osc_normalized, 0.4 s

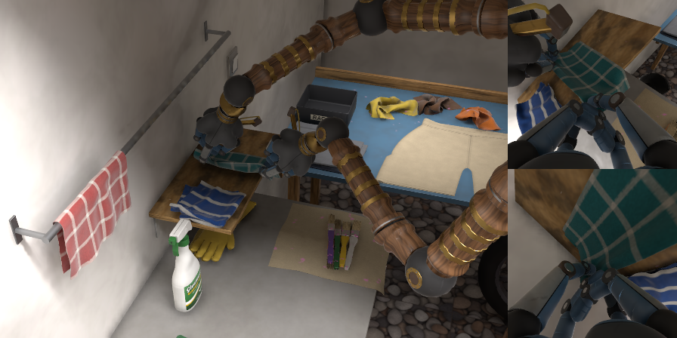R 898 -164 1168, 43 -15 -89, 7 99 -13, 0, tips 0 -4 175, -26 0 110, 0 15 180, 17 0 141. L 716 -167 1166, 68 -27 -68, -19 -96 19, 0, tips 0 1 173, -27 0 110, 0 -17 180, 14 0 140. Base. Camera 279 1205 2206, 27 -76 -59, -95 -32 -1

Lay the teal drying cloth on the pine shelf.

[-0.001, 0.108, -0.100, -0.022, 0.013, -0.007, 1.00, 0.000, 0.000, 0.000, 0.000, 0.000, 0.000, 0.000, 0.000, 0.000, 0.000, 0.000, 0.000, 0.000, 0.107, -0.096, -0.004, 0.002, -0.017, 1.00, 0.000, 0.000, 0.000, 0.000, 0.000, 0.000, 0.000, 0.000, 0.000, 0.000, 0.000, 0.000, 0.000, 0.000, 0.000]
